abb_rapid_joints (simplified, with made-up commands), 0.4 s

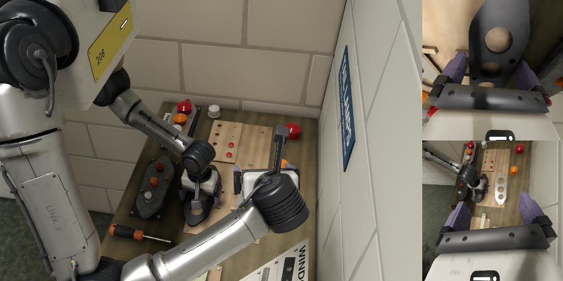R joints 20 30 -27 110 -91 86 -61, 407 -102 379, -21 80 -56, 97 25 -1, 94. L joints -20 -5 -18 89 -11 -72 -74, 225 89 22, 0 0 -100, -100 6 0, 94. Torso joints 691. Camera 423 -656 1010, -15 70 -70, 98 20 -1
T_ROB_R: MoveAbsJ [19.7,29.8,-27.4,109.8,-91.2,85.5,-60.5], v10, fine, tool0;
T_ROB_R: g_MoveTo 94.0;
T_ROB_L: MoveAbsJ [-19.5,-4.7,-18.3,89.0,-10.7,-71.9,-74.0], v10, fine, tool0;
T_ROB_L: g_MoveTo 93.8;
Set_torso [691.5];

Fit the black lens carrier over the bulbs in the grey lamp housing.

T_ROB_L: g_MoveTo 53.8;
